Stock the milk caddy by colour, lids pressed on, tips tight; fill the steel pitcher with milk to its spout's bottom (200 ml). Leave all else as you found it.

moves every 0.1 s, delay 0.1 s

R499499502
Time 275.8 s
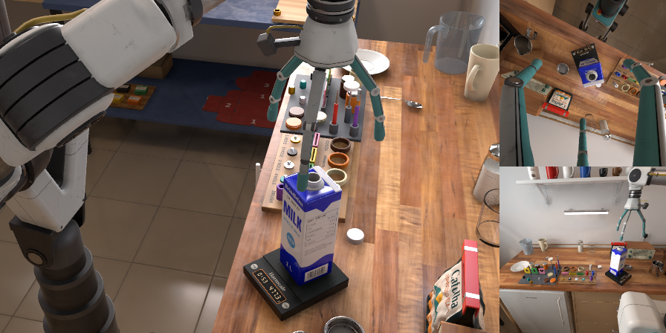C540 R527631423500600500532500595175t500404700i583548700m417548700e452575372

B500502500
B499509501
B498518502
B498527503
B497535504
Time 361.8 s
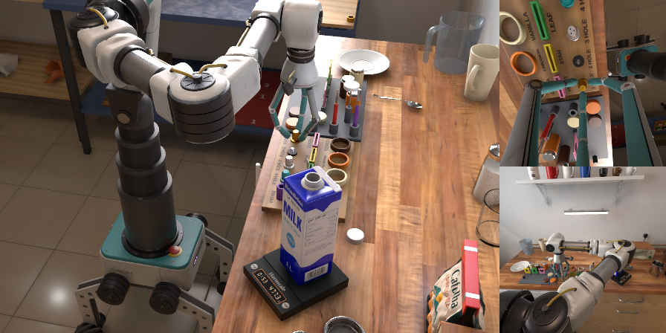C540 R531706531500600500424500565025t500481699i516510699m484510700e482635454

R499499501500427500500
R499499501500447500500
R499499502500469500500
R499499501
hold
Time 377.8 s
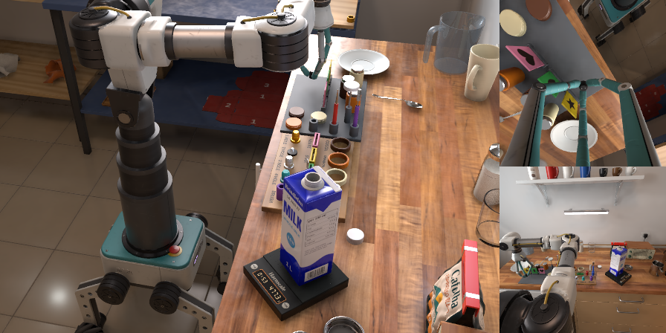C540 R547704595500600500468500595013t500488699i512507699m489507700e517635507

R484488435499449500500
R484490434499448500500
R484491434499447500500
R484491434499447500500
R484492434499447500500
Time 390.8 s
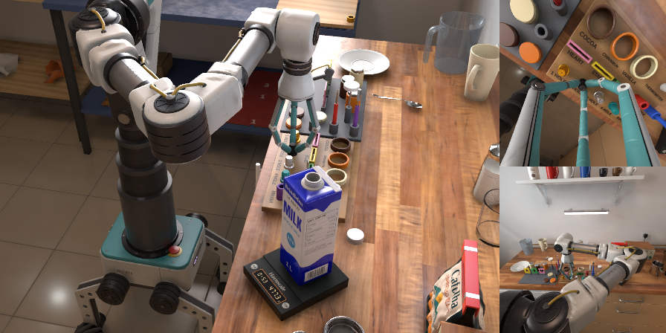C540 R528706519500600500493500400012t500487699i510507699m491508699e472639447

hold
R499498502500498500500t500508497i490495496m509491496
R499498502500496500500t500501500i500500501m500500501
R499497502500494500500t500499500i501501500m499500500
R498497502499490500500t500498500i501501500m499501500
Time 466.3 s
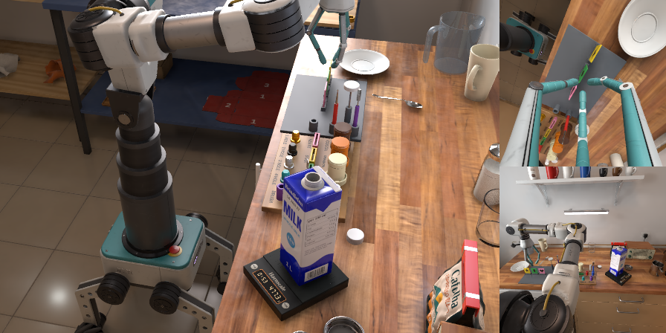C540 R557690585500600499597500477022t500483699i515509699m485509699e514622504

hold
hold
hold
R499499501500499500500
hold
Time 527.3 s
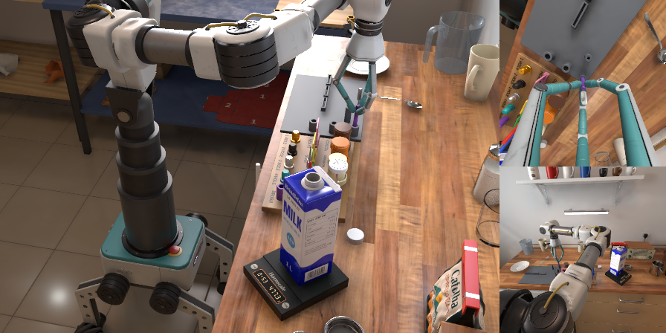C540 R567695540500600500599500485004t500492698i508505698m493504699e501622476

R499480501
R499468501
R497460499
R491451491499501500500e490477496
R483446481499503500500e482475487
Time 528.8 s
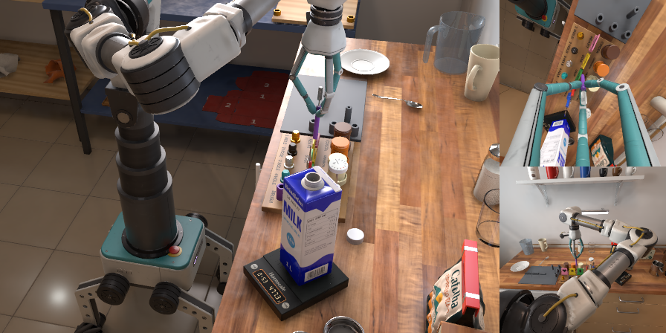C540 R535672500501600500595499468004t500492698i508505698m493504699e462617446

R456515447500507501500e440522472
R460520451500506501500e441523476
R470524465500505501500
R480524479
R490517491
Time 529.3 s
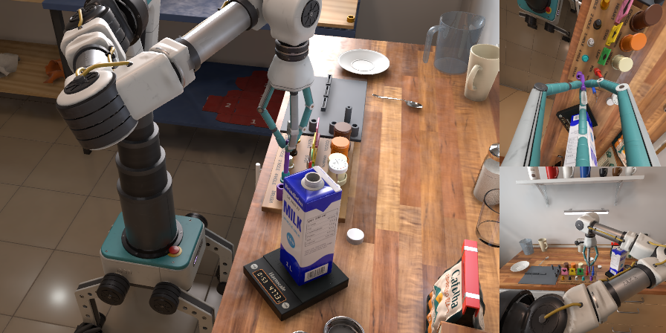C540 R520680482500600501592500461004t500492698i508505699m493504699e442626437

R496509498
R499502500499500500500
hold
hold
hold
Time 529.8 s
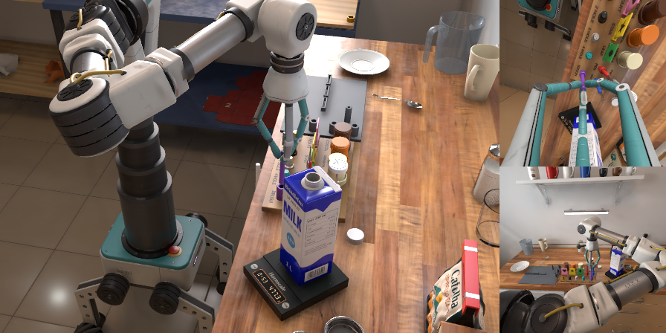C540 R519683481500600500592500460004t500492698i508505699m493504699e441627437

hold
R499500501500500499500
R498502501499500498500
R498504501499500497500
R498505501
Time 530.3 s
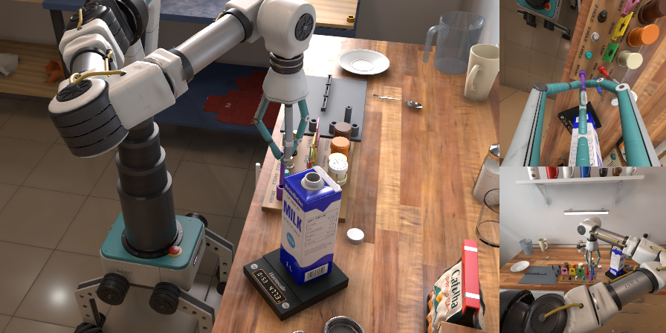C540 R519684481501600499592498460004t500492698i508505699m493504699e440627437

R498506501
R499507501
R499507501
R499506501
R499506501
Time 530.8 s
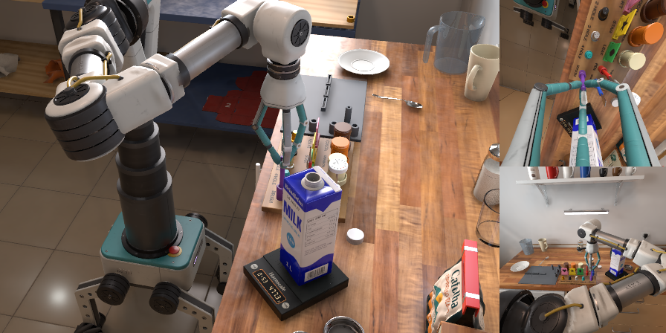C540 R519687480503600499592497460004t500492698i508505699m493504699e439629436

R499506501
R499507502
R499507502
R499507502
R499506501
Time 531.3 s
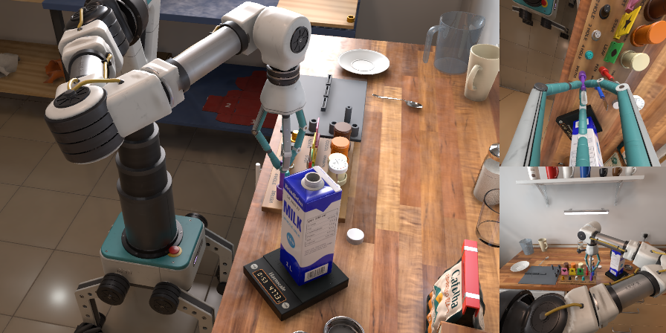C540 R519690480503600499592497460004t500492698i508505699m493504699e439630436

R499506501
R499506501
R500507501
R500507501
R499507502
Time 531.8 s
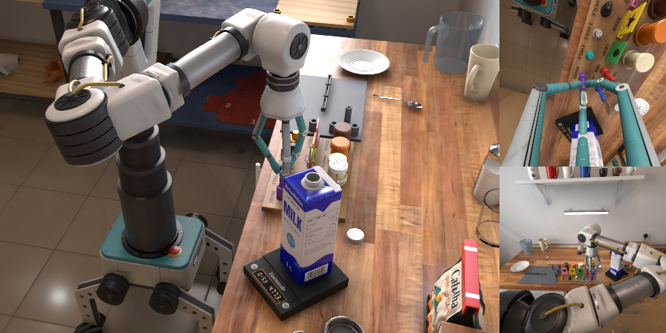C540 R519693480502600499592497460004t500492698i508505699m493504699e439631436

R499505502
R499498501
hold
Ri480486490m521488490
hold
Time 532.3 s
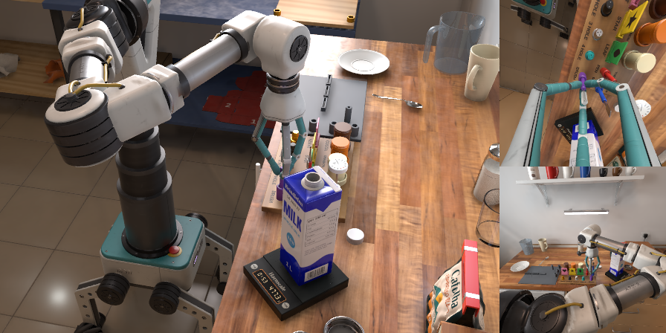C540 R519693480503600499592497460004t500492698i508505699m493504699e438631436

R499499502
hold
Rt500512496i484489493m517490492
R499498502t500504499i494496498m507496498
Rt500499500i501500500m499500500
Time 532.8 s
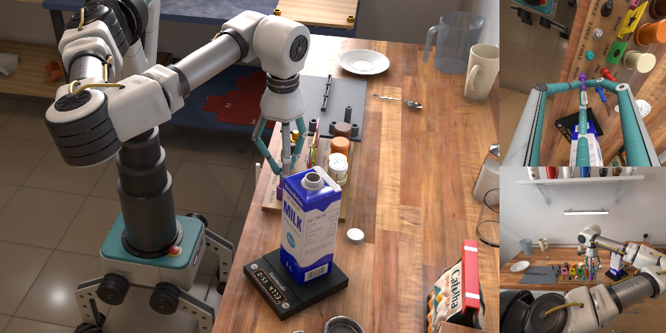C540 R519693480503600499592497460005t500492698i509505699m493504699e439631436

R499498501t500499500i501501500m499501500
R499498501t500499500i501501500m499501500
Rt500498500i501501500m498501500
Rt500497500i502501500m498501500
hold
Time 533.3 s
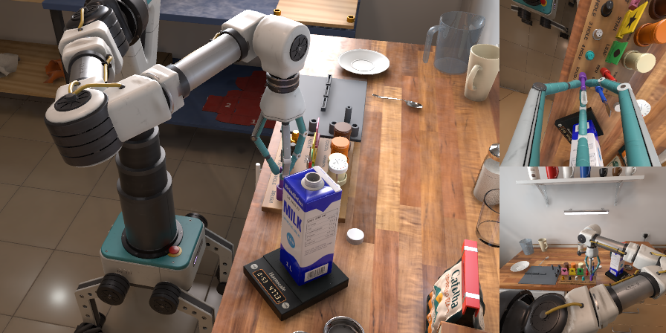C540 R519693480503600499592497460011t500488699i511507699m490506699e438631436

Rt500498500m497502500
Rt500498500
R500492501t500493500i506503500m493504500
R500482501t500487500i511506500m489506500
R500465502t500484500i514508500m486508500
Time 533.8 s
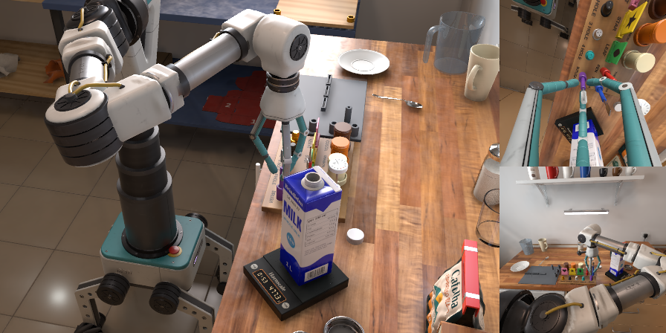C540 R519691480503600499592497460028t500480699i517510699m483510699e439631436

R499448502t500483500i515509500m484509500
R498436499501501499500t500483500i515509500m484509500
R496429494502502498500t500483500i516509500m484509500
R492436483505505494500t500483500i516509500m485509500
R488448470509508490500t500483500i516509500m485509500
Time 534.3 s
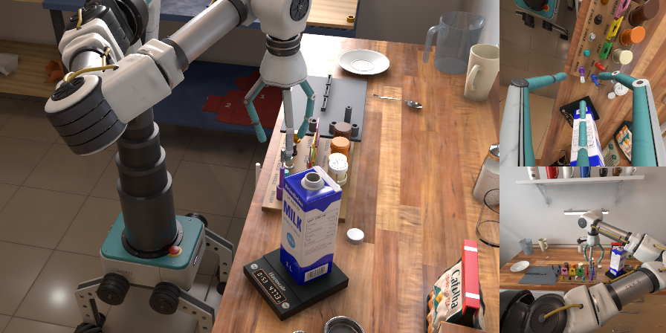C540 R519668479505600501591496458084t500451699i542524699m458524699e439625437

R484467458512511486500t500483501i515509500m485508500
R481483452514512484500t500483501i515509500m485508500
R481494450514513483500t500486500i512507500m487507500
R481500450514514483500
R482503451514514484500
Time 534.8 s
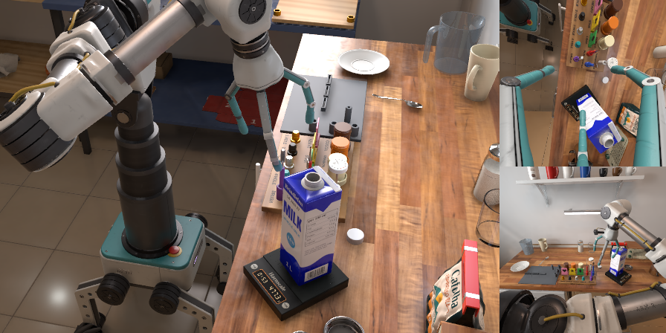C540 R514660461527595516581486443133t500427699i563536700m437536700e414635435

R482504451515513484500e436532509
R482504451516512484500
R482505451516512484500
R482505451517512484500
R482505452517511484500
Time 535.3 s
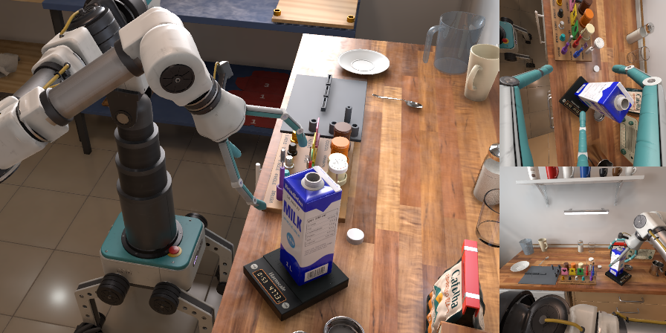C540 R508662442551581529566484427134t500426699i563537699m436537700e392646440

R483505452518511485500e470528514
R483506452519510485500
R486507453519510485500
R489510456519509485500
R501515465518509486500
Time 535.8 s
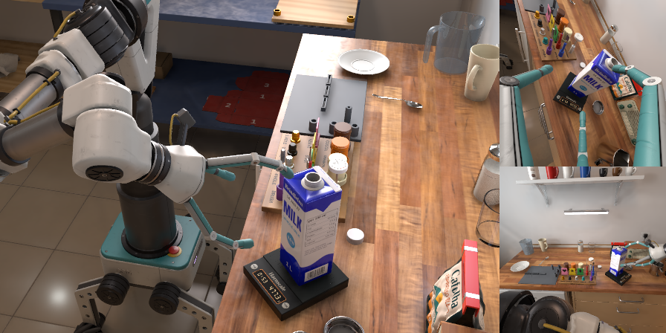C540 R503663424571559539552492415134t500426699i563537699m436537700e381655445

R516522476516508488500
R526524490512506491500e505507499
R529521502507504495500
R522514508
hold
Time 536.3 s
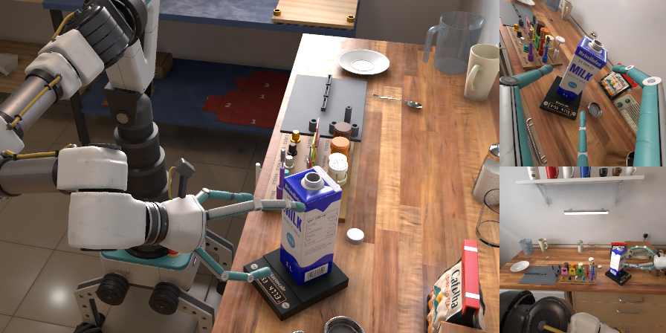C540 R512671418580544541546500411134t500426699i563537699m436537700e382657445

hold
hold
hold
hold
hold
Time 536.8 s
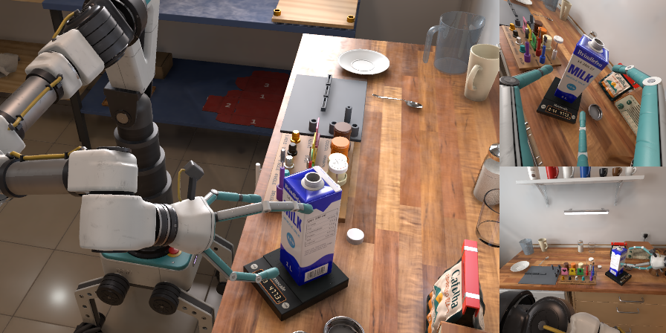C540 R513672419580544541545500411134t500426699i563537699m436537700e382657445

R506501505t500505500i497498500m503498500
R512504508500499500500t500506500i496497500m504498500
R520509512500498500500t500506500i496497500m504498500
R524511515t500506500i495498500m504497500
R526513517t500506500i495498500m504497500
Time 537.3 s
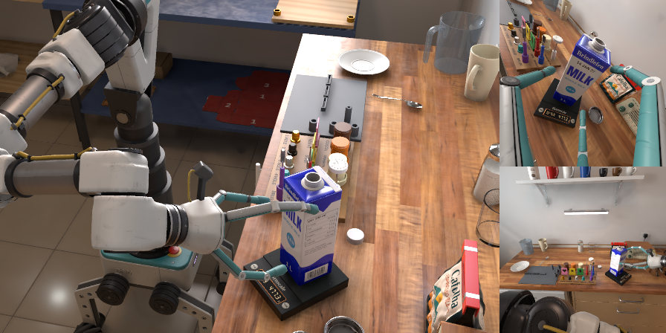C540 R518674422580544542546500411123t500433699i559534699m440534699e385655443

R526513517500499499500t500506500i495498500m505497500
R524511515t500506500i496497500m505498500
R520510513t500506500i496497500m505498500
R513506509499500500500t500506500i495497500m505498500
Rt500506500i495497500m504497500
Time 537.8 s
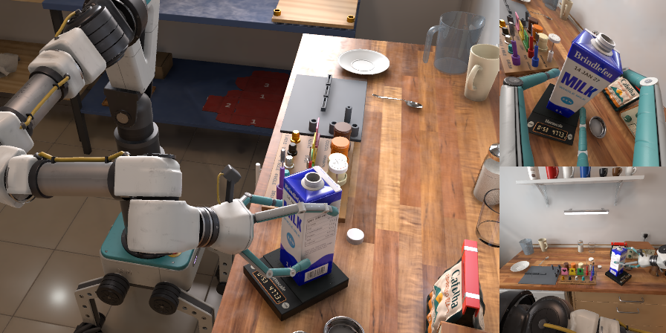C540 R528679427579543543547500412105t500443699i552530699m448530699e389652441

Rt500506500i495497500m504497500
Rt500505500i495497500m504497500
Rt500500501m505497500
Rt500499500i496497500m501500500
Ri496497500
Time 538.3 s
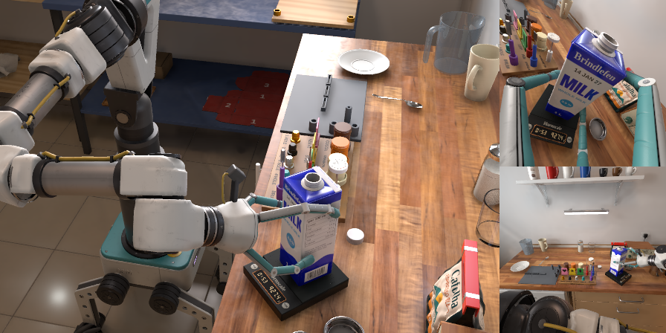C540 R528679427579543542547500412097t500446700i547528699m453528699e390652441

Ri496497500m499500500
hold
Ri496496500
Rt500504500i496496500m505496500
Rt500511499i487491499m513491499
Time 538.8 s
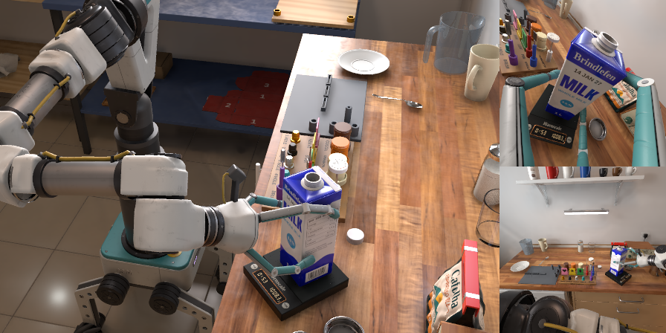C540 R528679427579544542547500412095t500446699i545527699m453528699e390652441

Rt500518498i479487497m522487497
Rt500519498i479486497m521486497
Rt500524497i483484496m517484497
Rt500525497i489483497m510483498
R498495502t500522498i491483498m509482498
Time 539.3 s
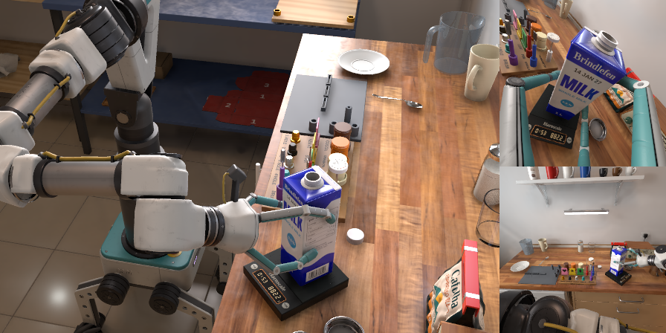C540 R529680427579544542547500412078t500449699i533525698m465526698e390652441

R498489502i491482498m508481498
R498481500501501500500i492481498m508481498
R498473496503503501500i495482498
R496473489507506502500i497482498e503500499
R494478481512510504500e503501499
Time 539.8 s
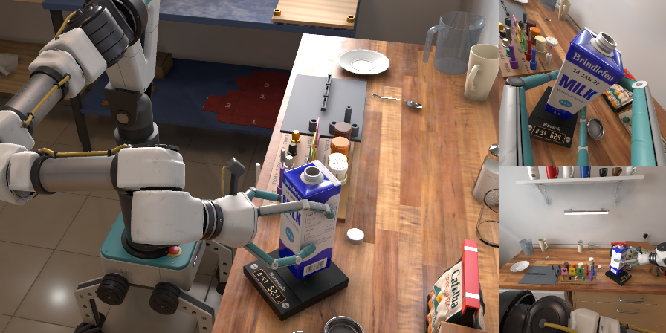C540 R528674426580543541545503411078t500447699i532523699m463523699e390652441

R492486474515514505500i498481498m508484498
R491492470517516507500
R491495469517516507500
R491496469517516507500i498482498m506483498
R491497470517516506500
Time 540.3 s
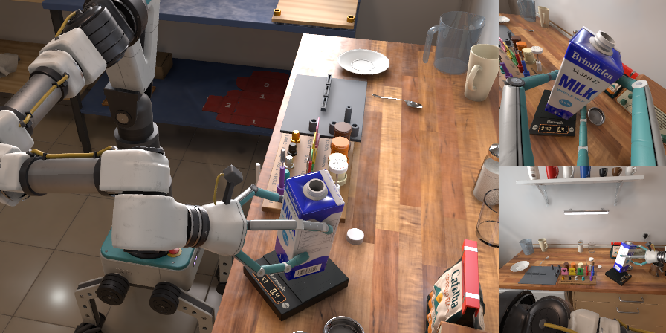C540 R525671413584542534526526407078t500447699i533522699m464523699e389652441

R492499471518516507500
R492500473518516507500
R493501475519515507500
R494503477519515507500
R494504478519514507500
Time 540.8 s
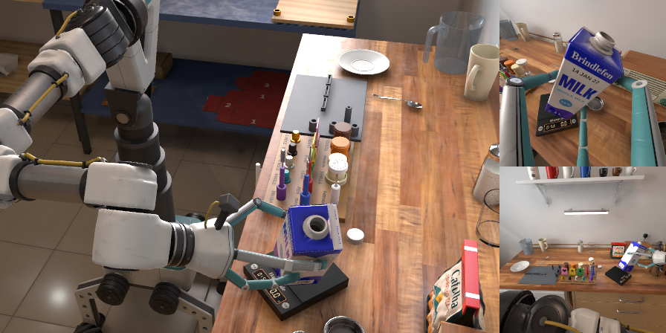C540 R523672401587542527503550413078t500447699i533522699m464523699e388650441

R495506480520514506500e506500498
R495507481520513506500
R495508482520513506500
R495509484521513507500
R496510485521512507500
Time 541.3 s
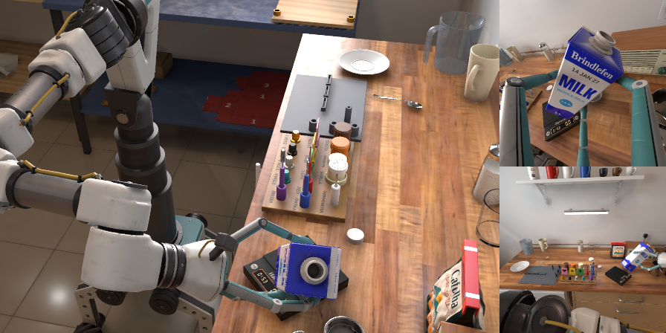C540 R521676392588543522483570431078t500447699i534522699m464524699e390650441

R497511486521512506500
R497512487521512506500
R497512488521512506500
R497512490521511505500
R497512490520510505500i496483498m504481498
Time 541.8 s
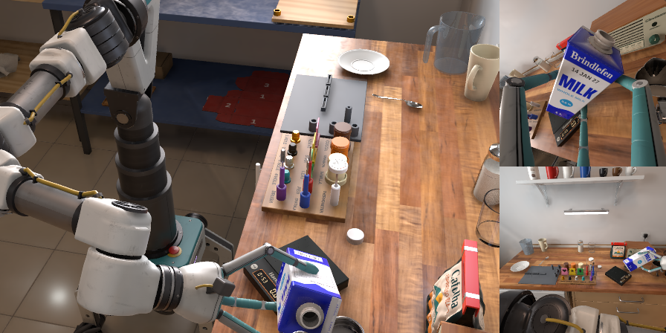C540 R520682386588544520468585458078t500447699i534522699m465524699e392648439

R497511492518509504500
R497509494515507504500
R498505497511505502500
hold
hold
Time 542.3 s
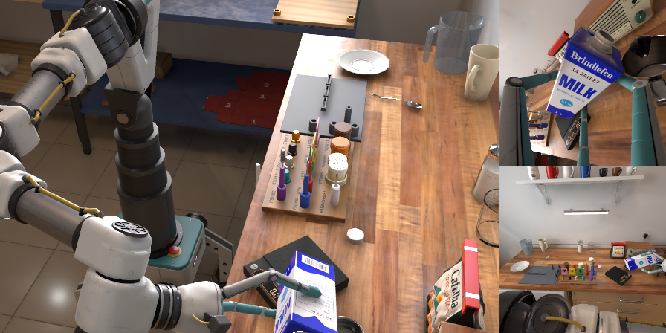C540 R520686383588543520461589477078t500447699i534522699m465524699e395647439

hold
hold
hold
hold
hold
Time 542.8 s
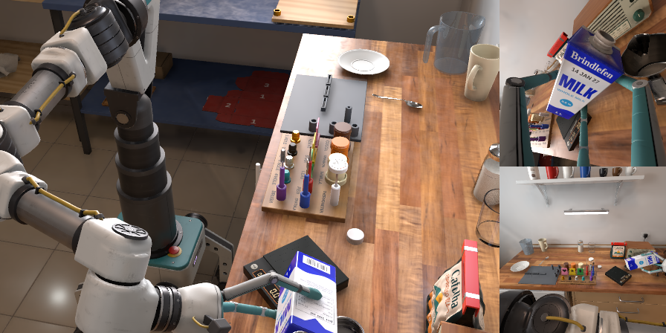C540 R520686383588543520461589478078t500447699i534522699m465524699e395647439

hold
hold
R498496504
hold
hold
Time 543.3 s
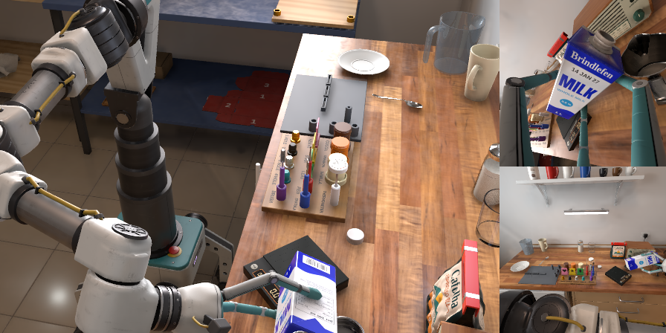C540 R520686383588543520461589478078t500447699i534522699m465524699e394647439

hold
R499497503
hold
hold
R497498504502501500500
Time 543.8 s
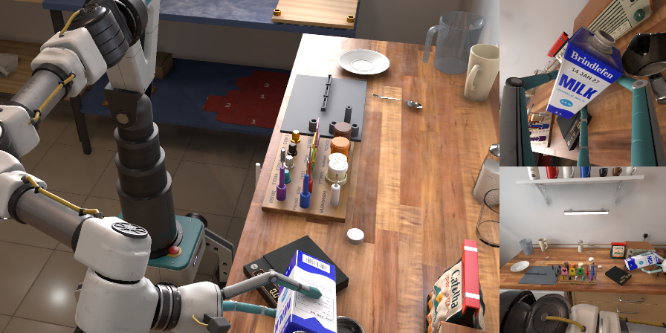C540 R520686383588543520461589478078t500447699i534522699m465524699e394647439

R496498505504502501500
R497496505507503502500
R499493505510504502500
R502491505512505502500
R503490505512506503500
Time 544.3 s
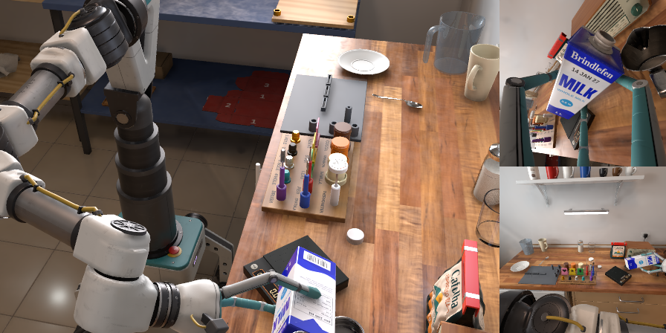C540 R520685384588543520458590488078t500447699i534522699m465524699e394647439

R504489505512506503500
R504489504512505503500
R503491504510505502500t500526497i482488496m517487496
R502493503508504501500
R501494503506503501500
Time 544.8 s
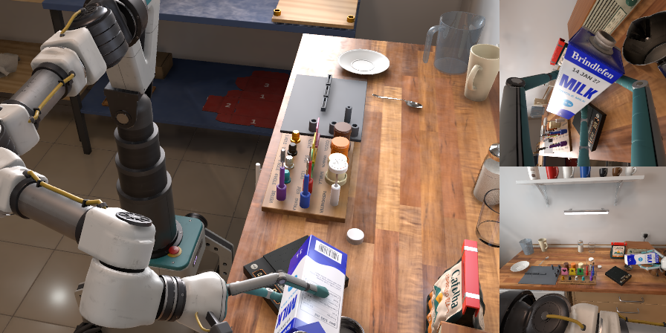C540 R522683385588544520455589504075t500450699i530525698m468528699e394646439

R500493502505503501500t500524497i485484496m515481496
R501494502505502501500
R501494502505502501500
R501494502505502501500
R501493502505503501500
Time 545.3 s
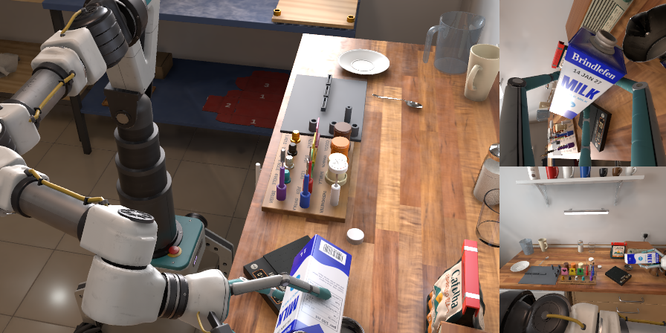C540 R522682385588544521454588511074t500451699i530526698m469529698e395646438

R501493502505503501500
R501493502505502501500
R500494502504502500500
R500495502503501500500
R499495503502501500500
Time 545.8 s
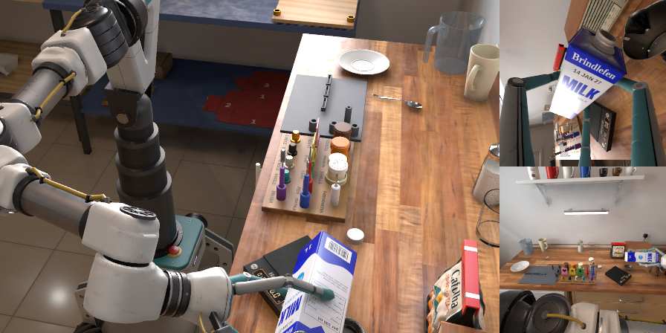C540 R523680385588543520453586518074t500451699i530526698m469529698e396645438

R499495503502501500500
hold
R499496502
R499496502501500500500
hold
